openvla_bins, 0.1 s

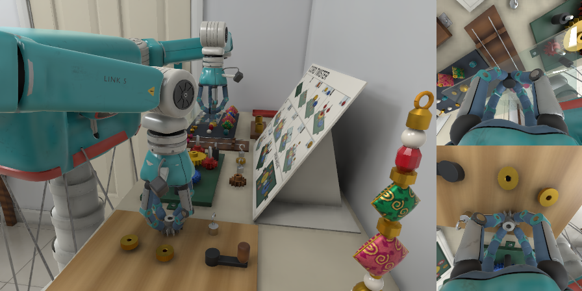R -83 123 482, -4 94 34, -73 -26 63, 27, tips 0 -19 122, 20 0 123, 0 21 123, -15 0 120. L -18 -108 864, -3 94 35, 17 35 -92, 14, tips 0 13 121, 13 0 121, 0 -15 121, -15 0 121. Base. Camera 314, 3 -94 -34

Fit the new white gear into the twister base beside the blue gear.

128 128 128 128 128 128 25 128 128 128 128 128 128 128 128 128 128 128 128 128 128 128 128 128 128 0 128 128 128 128 128 128 128 128 128 128 128 128 128 128 128
